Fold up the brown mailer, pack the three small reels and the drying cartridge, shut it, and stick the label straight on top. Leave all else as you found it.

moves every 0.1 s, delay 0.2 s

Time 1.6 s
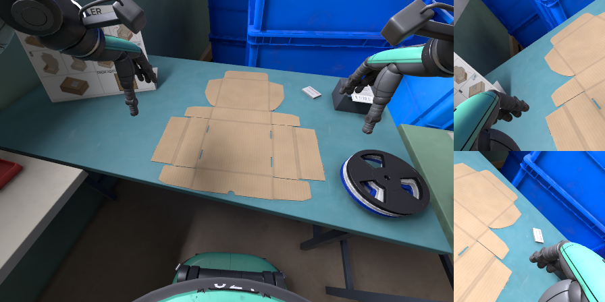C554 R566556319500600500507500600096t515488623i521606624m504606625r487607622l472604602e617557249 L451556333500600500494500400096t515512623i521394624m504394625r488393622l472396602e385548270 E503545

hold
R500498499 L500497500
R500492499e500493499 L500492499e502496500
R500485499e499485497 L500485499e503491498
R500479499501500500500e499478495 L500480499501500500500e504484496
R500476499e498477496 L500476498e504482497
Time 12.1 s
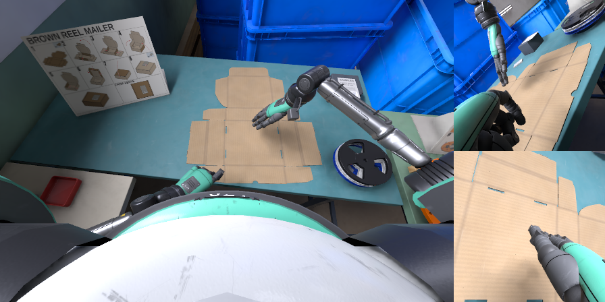C564 R549629337535592481420540544028t555604574i526640601m504653602r482645597l460623586e600573270 L487635287524594523432533434029t516484607i516422608m506457574r490460566l478461560e387570224 E500563

Ri500503496 L500500501
L499499502
hold
hold
L500500500
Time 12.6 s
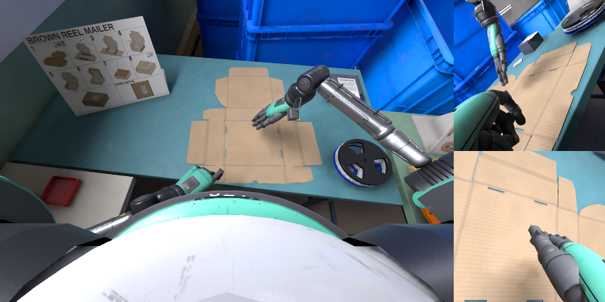C564 R549629337535592481420540544029t555604574i526640601m504653602r482645597l460623586e600573270 L487635287524595522432533434029t516484607i516422608m506457574r490460566l478461560e387570224 E500563

hold
R500503500
R499516500
R498530499
R498533499
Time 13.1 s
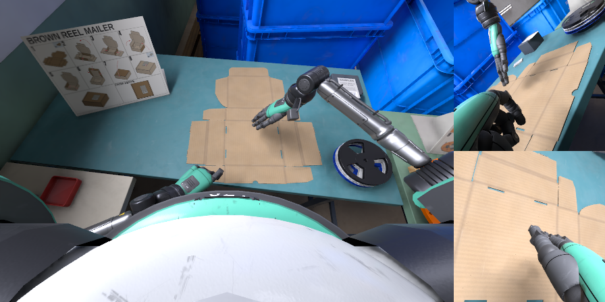C564 R549629337535592481420540544029t555604574i526640601m504653602r482645597l460623586e600573269 L486635288524595523432533434029t516484607i516422608m506457574r490460566l478461560e387570225 E500563

R499528500500500499500
R501522499
R502517499
R502509499
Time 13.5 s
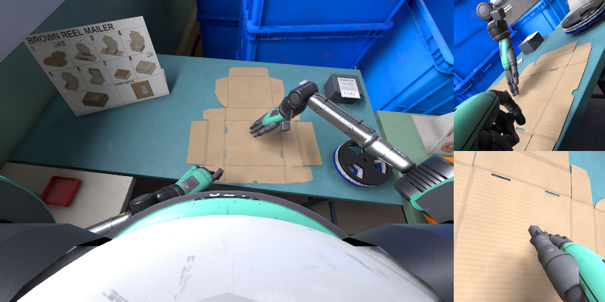C564 R548642336536591480420541544029t555604574i526641601m504653602r482645597l460623586e597576269 L486635287524595523432533434029t516484607i516422608m506457574r490460566l478461560e387570224 E500563

hold
hold
Rm500498502
R499503500
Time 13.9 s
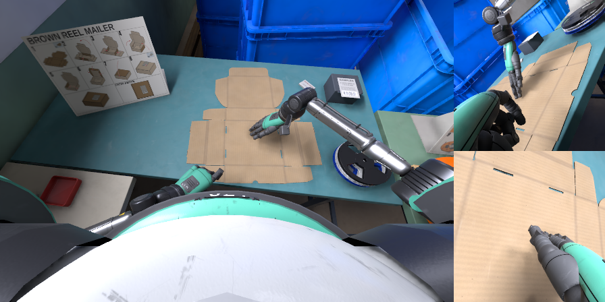C564 R549646337535592481420540544029t555604574i526641601m504655600r482645597l460623586e596577268 L486635288524595523432533434029t516484607i516422608m506457574r490460566l478461560e387570225 E500563

R492505497m500498503
R484508493
R474508490498500498500
R468507487m502497504
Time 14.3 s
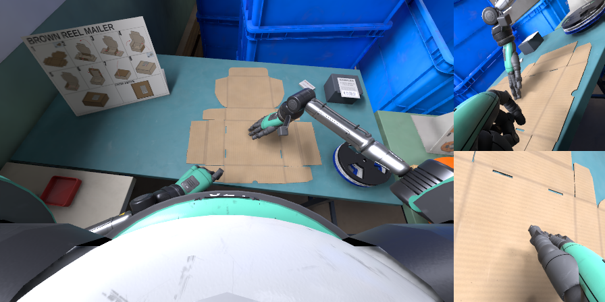C564 R546647336534592482419539545030t555604574i526641601m503656599r482645597l460623586e596578268 L486635288524595523432533434029t516484607i516422608m506457574r490460566l478461560e387570225 E500563

R464506485
R464505485m504495506
R468505486497499497500m505494507
R472505488m506494508
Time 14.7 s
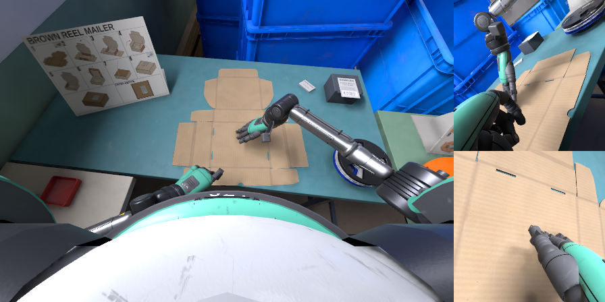C564 R533648332533593482420538546031t555604574i526641600m501658596r482645597l460623586e591581268 L486635288524595523432533434029t516484607i516422608m506457574r490460566l478461560e387570225 E500563

R482508491m506492509
R492512494m507492510
R499515496m507491510
R501518496i501503496m508490511
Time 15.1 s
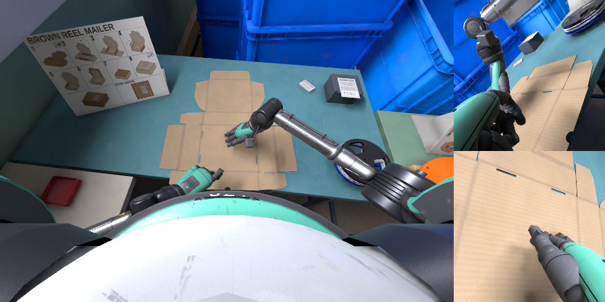C564 R523648329533593483419537546031t555604574i526641600m501658596r482645597l460623586e586584269 L486635288524595523432533434029t516484607i516422608m506457574r490460566l478461560e387570225 E500563

R501517496i501503495m509489512
Ri500503495m509490511
R500514496i500503495
Ri500503494m509489512
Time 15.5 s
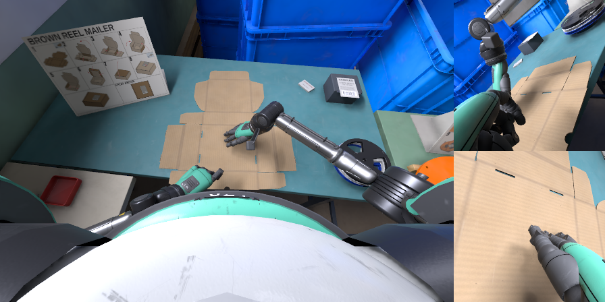C564 R522650330529595486418532547031t555604574i527641600m502657596r482645597l460623586e586584268 L486635288523595523432533434029t516484607i516422608m506457574r490460566l478461560e386570226 E500563

Ri500503494m509488512 L499500502500500499500
Ri500503494m509488513 L498500502502503495500
Ri500503494m509487514 L497501502504506490500
Ri500503493m509486515 L497501502504508488500
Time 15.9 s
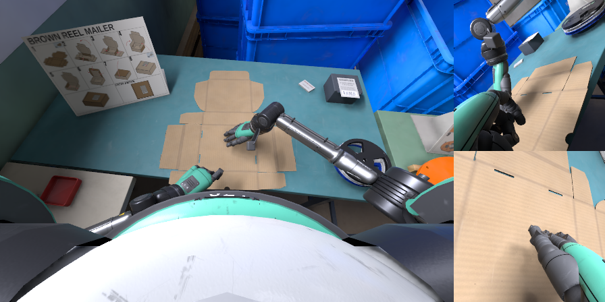C564 R522650330528595486418531548031t555604574i527643598m503657597r482645597l460623586e586584268 L486635288524594523432533434029t516484607i516422608m506457574r490460566l478461560e386570225 E500563

Ri500503493 L497502501504507488500
Ri500500499m509485516 L498501501502504492500
Ri500498503
Ri500500502m509485516
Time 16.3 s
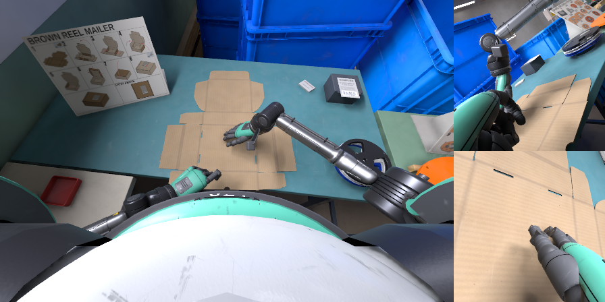C564 R522650330528595486418531548032t555604574i527645592m504656598r482645597l460623586e586584267 L486635288542587525433549444029t516484607i516422608m506457574r490460566l478461560e386568222 E500563

Ri500498503m509483517 L499501502500500500500
Rm509482518
Rm508481519 L499500502
Rm508480519
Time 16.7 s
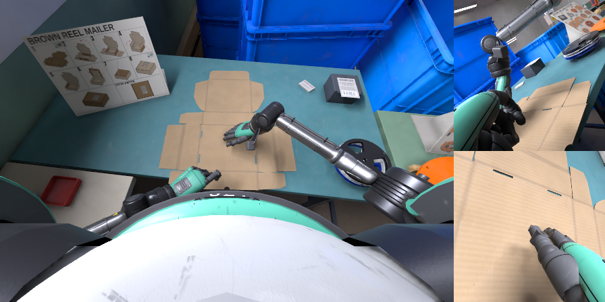C564 R522650330528595487418531548032t555604574i527645595m504656598r482645597l460623586e586584267 L486635288543587525433549445029t516484607i516422608m506457574r490460566l478461560e386569221 E500563

Rm508481518
Rm508482517
L499501503
Rm508482517
L499500502
Rm508481517
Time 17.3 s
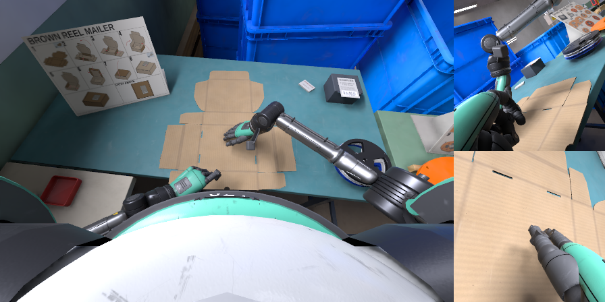C564 R521649330528595487418531548031t555604574i527643597m504655600r482645597l460623586e586584268 L486635288543587525433550445029t516484607i516422608m506457574r490460566l478461560e386569221 E500563

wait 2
Rm508479518 L499501502
L498502502499500501500
Rm508479518 L497504502499499502500
Rm508479518 L496505501498499503500e501500499
L496506500498500503500e501501498
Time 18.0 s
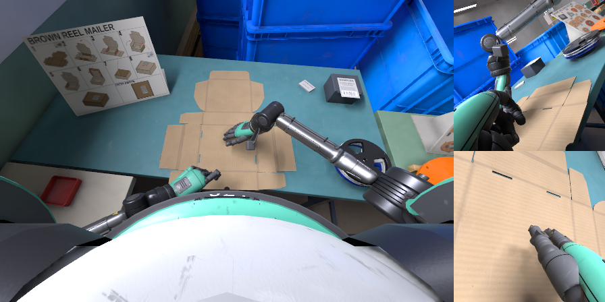C564 R521649330528595487418531548030t555604574i527643597m504654601r482645597l460623586e586584268 L486635288543587525433549445029t516484607i516422608m506457574r490460566l478461560e386568222 E500563

L497506498498501503500e500500499
Rm508479518 L498506497497501503500
L499505497497501503500e500500500
L499504498498501502500e501501498
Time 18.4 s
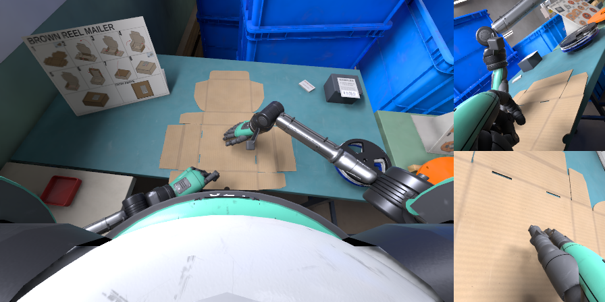C564 R521649330528595487418530548030t555604574i527643597m504654601r482645597l460623586e586584268 L484638287539589523431545443029t516484607i516422608m506457574r490460566l478461560e386568221 E500563

L499502499e501500499
hold
hold
hold
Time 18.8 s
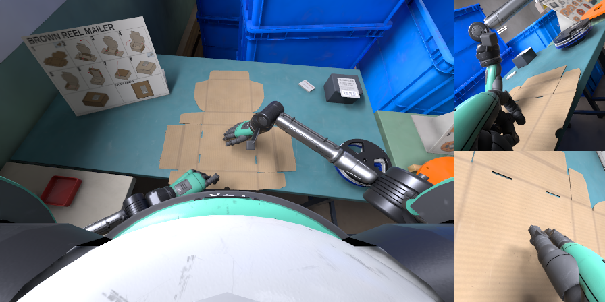C564 R521649330528595487418530548030t555604574i527643597m504654601r482645597l460623586e586584268 L484639286536591520429541443029t516484607i516422608m506457574r490460566l478461560e386569221 E500563

hold
Rm508478518 L503519509499498506500
L506537516499497512500
Rm508478519 L505540514499498509500
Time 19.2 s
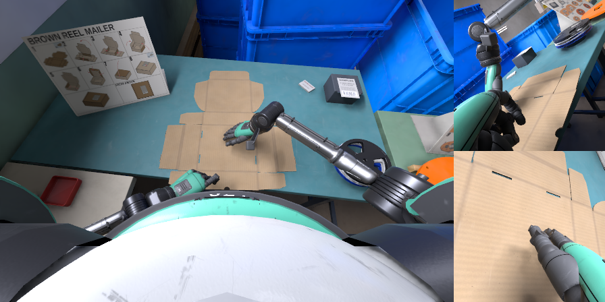C564 R521649330528595487418531548030t555604574i527643597m504654601r482645597l460623586e586585268 L484640286535591520429540443029t516484607i516422608m506457574r490460566l478461560e386569221 E500563

L501534510
L500522514500499500500
L500507520500497500500
L499488520500494500500
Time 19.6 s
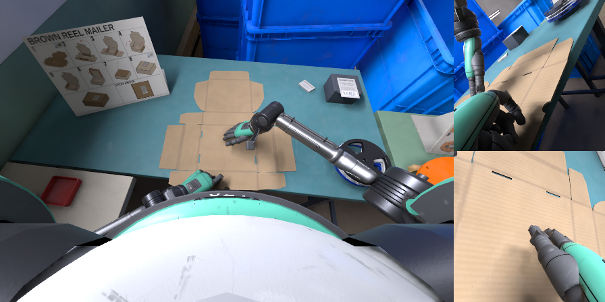C564 R521649330528595487418530548030t555604574i527643597m504654601r482645597l460623586e586585268 L485656291525595520426532440029t516484607i516422608m506457574r490460566l478461560e395579223 E500563

L498474517500492500500
L498466520500491501500e511504481
L499466528500490501500e513508489
L500473536501491500500t496497499e514511502
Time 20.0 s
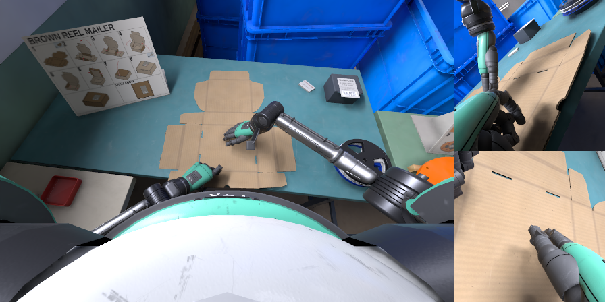C564 R521649330528595487418531548030t555604574i527643597m504654602r482645597l460623586e586584268 L485650298523595522432532433031t519486608i516422608m506457574r490460566l478461560e398581222 E500563

L500482541501492500500e515514511
L499492541500492500500t495497499
Rm508477519 L499501537500493500500
L499506532501495500500t495497498
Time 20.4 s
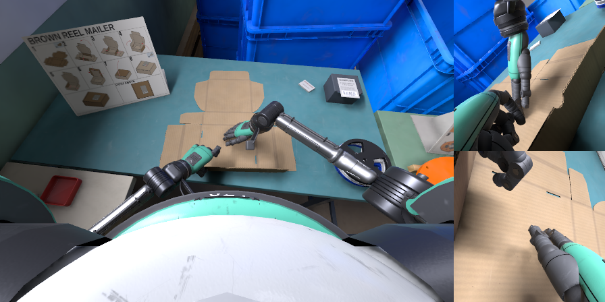C564 R521649330528595487418531548030t555604574i527643597m504654602r482645597l460623586e586584268 L484641312520595525442532425031t518485608i516422608m506457574r490460566l478461560e404585220 E500563

L499509527501497500500t495497498
L499507517
Lt497498499
hold
